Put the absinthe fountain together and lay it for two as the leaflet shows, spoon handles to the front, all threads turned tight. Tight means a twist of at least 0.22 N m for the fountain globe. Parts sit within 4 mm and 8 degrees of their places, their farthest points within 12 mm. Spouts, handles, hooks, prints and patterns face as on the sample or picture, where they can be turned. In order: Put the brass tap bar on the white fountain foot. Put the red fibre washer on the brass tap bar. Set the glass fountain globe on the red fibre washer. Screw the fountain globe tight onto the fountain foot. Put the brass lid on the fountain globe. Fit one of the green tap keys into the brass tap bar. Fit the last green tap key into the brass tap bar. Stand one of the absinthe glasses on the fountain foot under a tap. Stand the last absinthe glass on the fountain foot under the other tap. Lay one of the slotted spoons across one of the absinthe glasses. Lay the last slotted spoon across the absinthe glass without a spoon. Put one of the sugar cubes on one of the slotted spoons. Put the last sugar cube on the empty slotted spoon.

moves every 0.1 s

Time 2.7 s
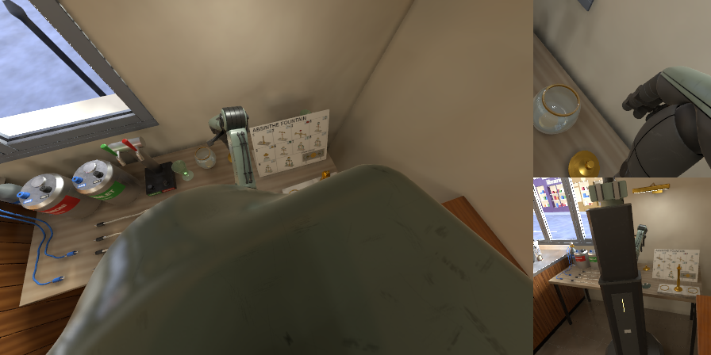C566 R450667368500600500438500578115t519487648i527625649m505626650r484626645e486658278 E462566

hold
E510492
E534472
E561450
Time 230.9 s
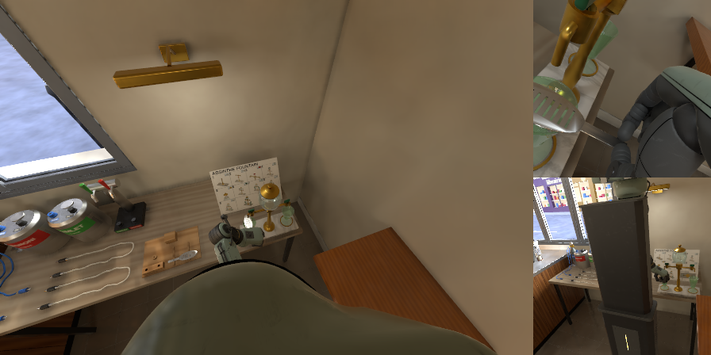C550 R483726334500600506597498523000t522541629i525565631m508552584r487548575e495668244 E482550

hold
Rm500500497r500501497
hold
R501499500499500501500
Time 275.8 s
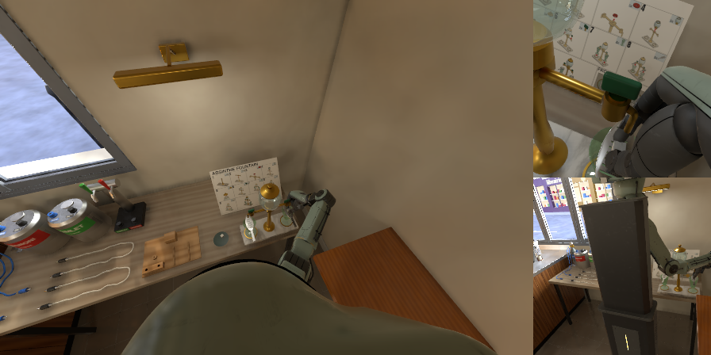C550 R530718376468594485467504594003t520540649i521571650m508554578r487551569e519656284 E482550

R500502504
R500501502
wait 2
R500500500
Rt500509498i501490497r500500501
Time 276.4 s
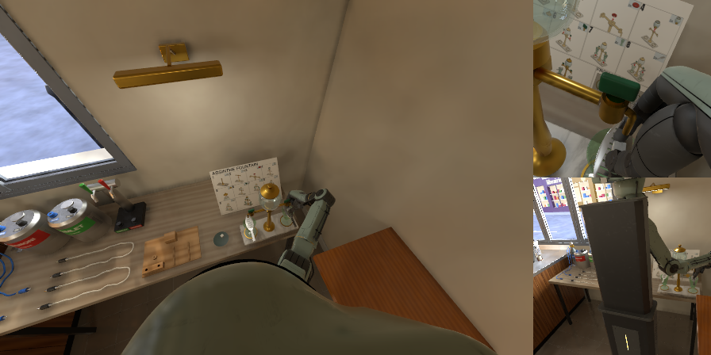C550 R530719377469594485467504594003t520540649i521571650m508554578r487551569e520656285 E482550

R500500500500499500500t501518495i503482494m500500501
Rt503527490i505473489
R500501500t503527489i505473488m500500499r500501499
Rt503528489i505472488m500500498
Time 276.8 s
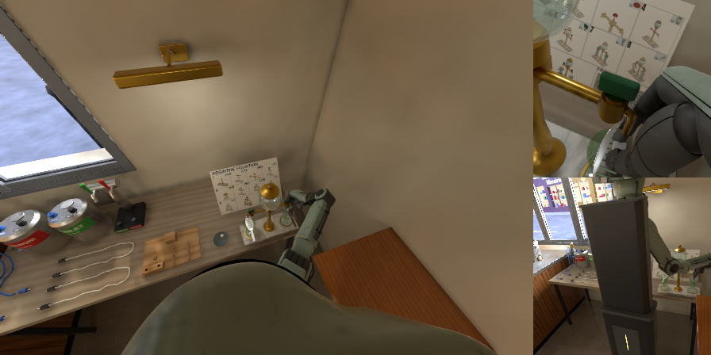C550 R530719377469594485466504594001t520541648i522570650m508554578r487551569e520656285 E482550

R500502500r500501498
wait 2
Rt502521493i502479492m500500499
Rt501507498i500493498m500500499
Rt500499500i500501500m500500501
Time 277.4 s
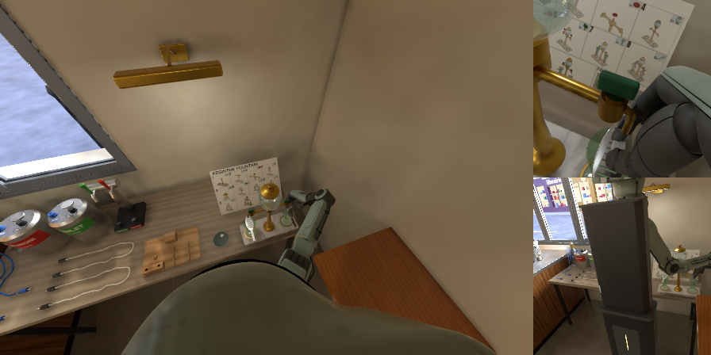C550 R530719378469594485466504594002t519541648i523570651m508554576r487552567e520655285 E482550

Rm500500501
hold
Rt500499500i500501500
Rt500497500i500502500
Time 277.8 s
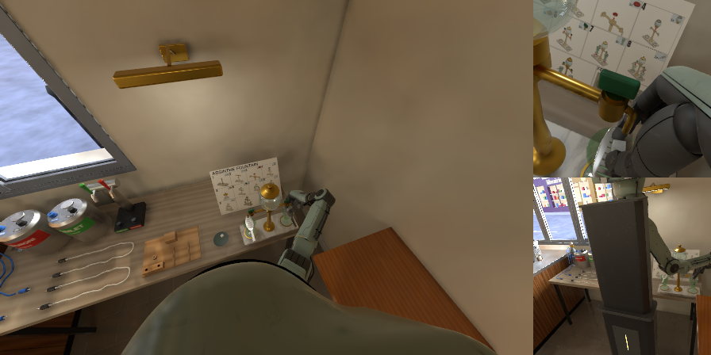C550 R530719377469594485466504594005t519539649i523572651m508554577r487552567e520655285 E482550

Rt500494500i498507500m500499504r500499504
Ri498506499m500500507r500497507
Rt500498500i498503499m500499508r500497508
Rm499500507r500499506
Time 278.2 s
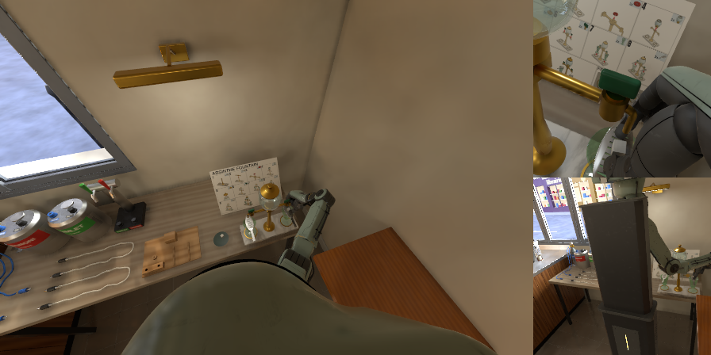C550 R530719377469594485466504594013t519534649i521578650m508553584r487549574e520655285 E482550

Rm500499504r500500505
Rm500500503r500500503
hold
hold
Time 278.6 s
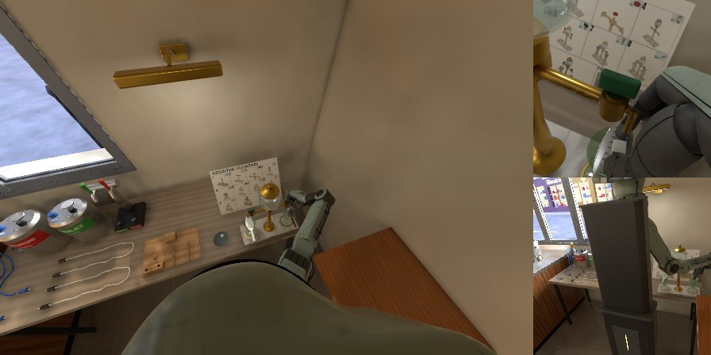C550 R530719377469594485466504594012t519534649i521578650m508552589r487549579e520655285 E482550

R500500500500498500500m500500501r500500501
R500500501500496500500
R500499501500493500500
R500498502500490500500
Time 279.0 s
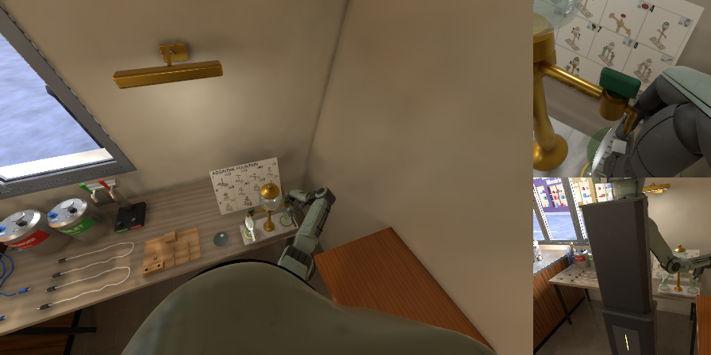C550 R530719377470594482458504591012t519534649i521578650m508552589r487549580e521654288 E482550

R500498502500489500500
R500499501500490500500
R500499500500492500500
R500499501500495500500
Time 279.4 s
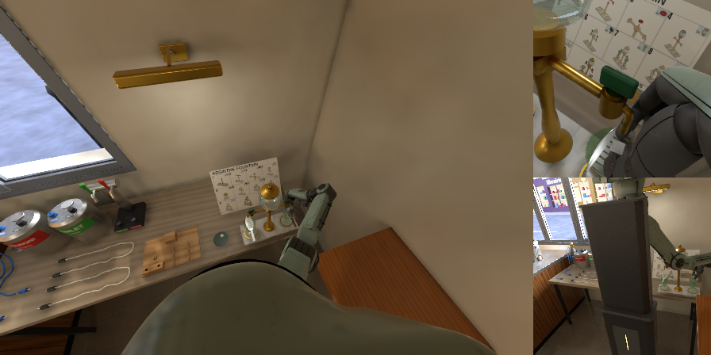C550 R530719378473594478446504584012t519534649i521578650m508552589r487549580e524650293 E482550

hold
R500499500500499500500
hold
hold
Rt500502500
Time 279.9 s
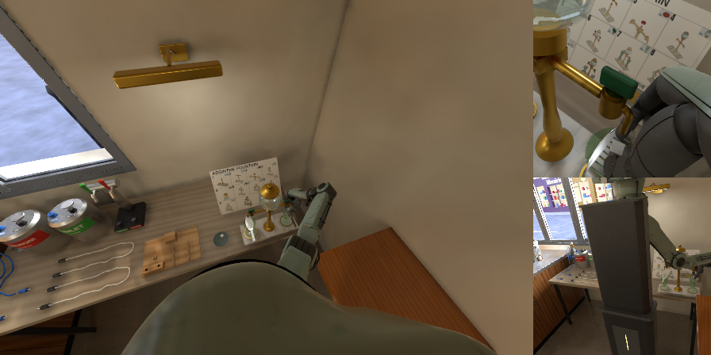C550 R530719378473594478445504583012t519534649i521578650m508552589r487549580e525649294 E482550

Rt500505500i500496500
hold
Rt500504500i500496500
Rt500504500i500496500
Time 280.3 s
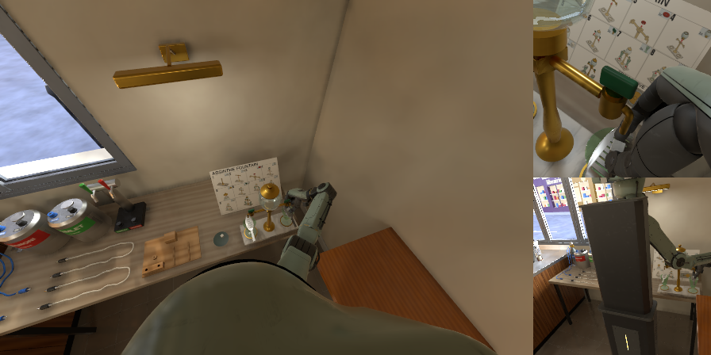C550 R530719378473594478445504583004t519539649i521574650m508552589r487549580e525649294 E482550

Rt500504500i500496500
Rt500500499i500501500
Rt500503499i500497499m500500499r500500499
Rt501506498i501494498m500500496r500500496
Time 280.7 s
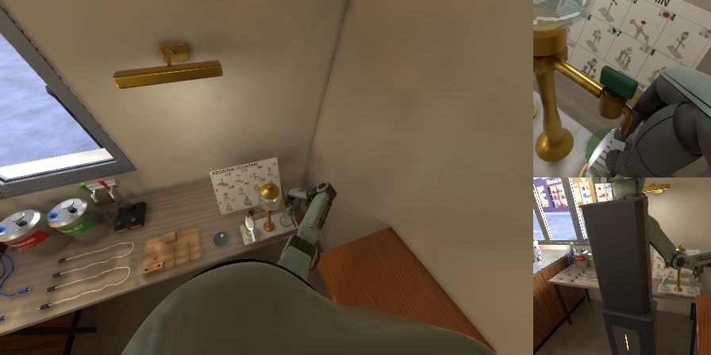C550 R530719378473594478445504583003t519541648i521573650m508552589r487549579e525649294 E482550

hold
R500500500m500500496r500500496
Rm500500496r500500497
Rm500500496r500500497
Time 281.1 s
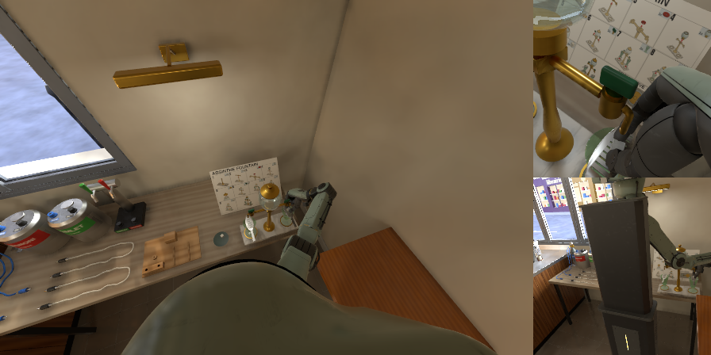C550 R530719378473594478445504583002t520541648i521572650m508552583r487549574e525649294 E482550

Rm500500496r500500497
R500499500500502500500m500500496r500501497
R500498499500505500500
R500498499500508500500m500501498r500501498
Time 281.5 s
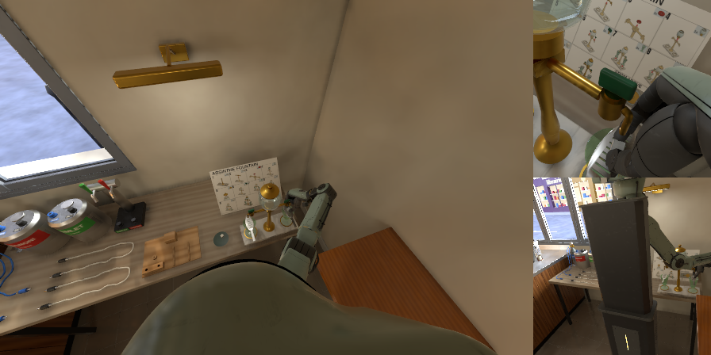C550 R530718378472594479449504586002t520541648i521572650m508553579r487550571e524650293 E482550

R500499499501510500500
R500500498501511500500
R500501498500511501500
R500502499500509501500
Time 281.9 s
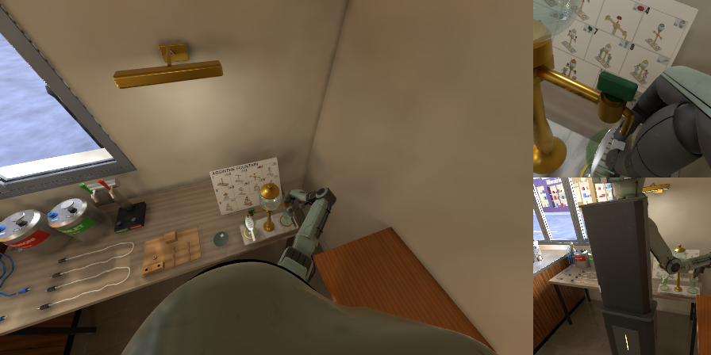C550 R530718377468594485464503593002t520541648i521572650m508553578r487550570e521655287 E482550

R499502500500505500500
hold
R500501500500501500500
hold
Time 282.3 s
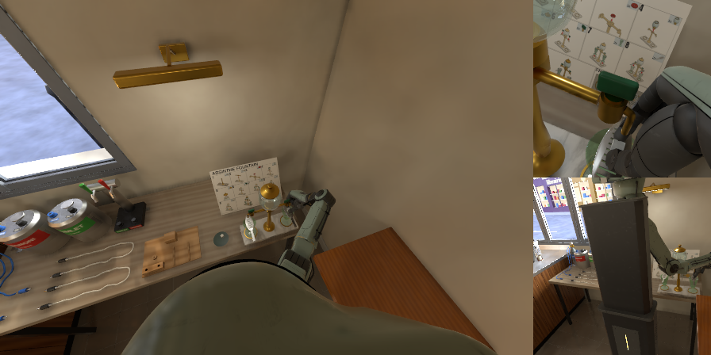C550 R530719377468594486467503594002t520541648i521572650m508553578r487550570e520656285 E482550

hold
Rt501507498i501493498r500501500
Rt502516495i503484495m500500501
R499501500t503525491i505476490
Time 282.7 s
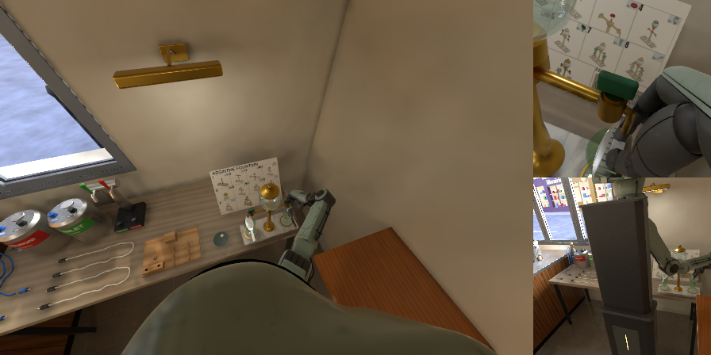C550 R530719377468594486467503594001t520542648i522571650m508553578r487551570e520656285 E482550

Rt503526490i504475489m500500499r500500499
R500502499m500500498
Rr500501498
R500502500m500501498
hold
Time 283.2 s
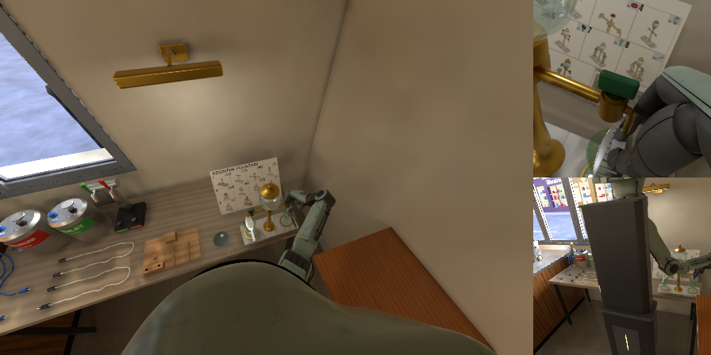C550 R530719378468594486467503594001t518543648i521571649m509554576r487552568e520656285 E482550

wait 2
Rt502513496i502487496
Rt501500500i500499500
Rt500499500i500501500
hold
Rt500500499i500501500
Rt500499500
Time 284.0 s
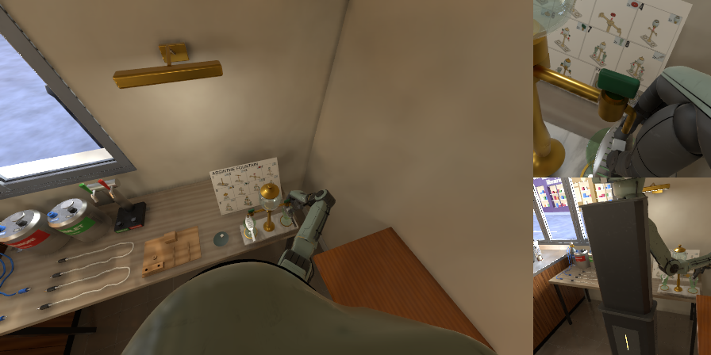C550 R530719377468594486467503594005t518540648i521573650m509554576r487552567e520656285 E482550

Rt500497500i499503500
Rt500497500i499503499
Rt500497500m500499502r500499501
Rt501497500i500501500m500499506r500498506
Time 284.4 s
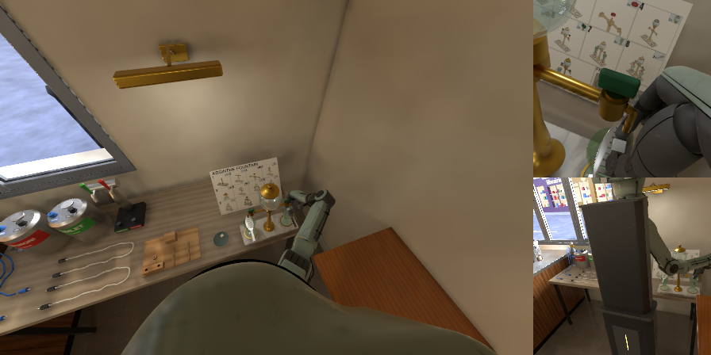C550 R530720377468594486467503594009t518537648i521576649m509554577r487551568e520656285 E482550

Ri500501501m500498508
Rt501499501m500500504r500499507
Rm500498505r500499506
Rm499498505r500499505
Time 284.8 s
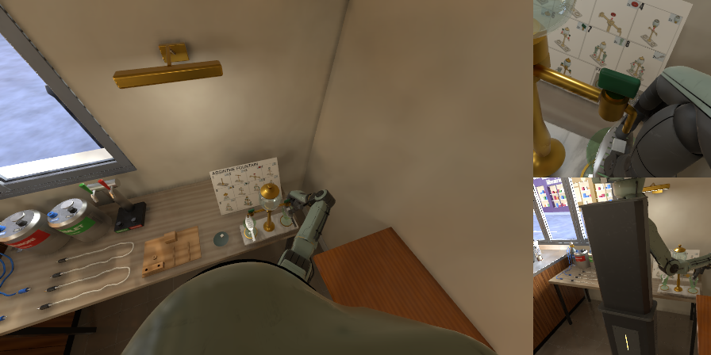C550 R530720377468594486467503594010t519535649i521577650m509551585r487549577e520656285 E482550

Rm499499504r500499503
R500500500500499500500m500501502
R500499500500497500500m500501502
R500499500500496500500t500499500m500501502
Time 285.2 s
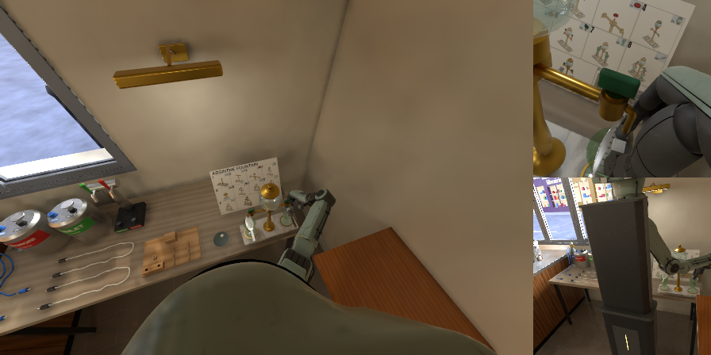C550 R530719377468594485464503593010t519535649i521577650m508552588r487548579e520655285 E482550

R500499501500495500500
R500498502500494500500m500501501
R500498501500495500500
R500499500500497500500
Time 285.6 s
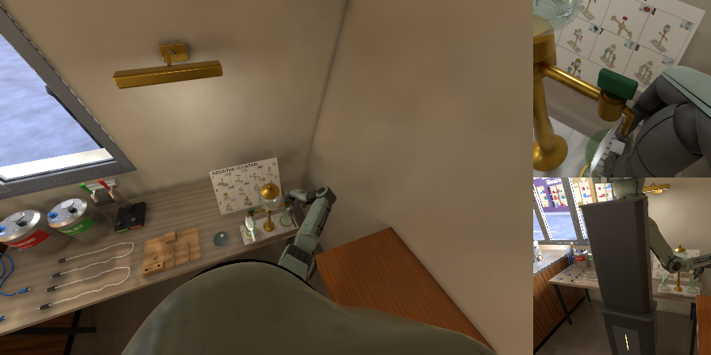C550 R530719378470594483458503591012t519534649i521577650m508552590r487548579e522653288 E482550

hold
hold
Rt501505500i500497500
Rt500506500i500496500
Rt500506500i500496500
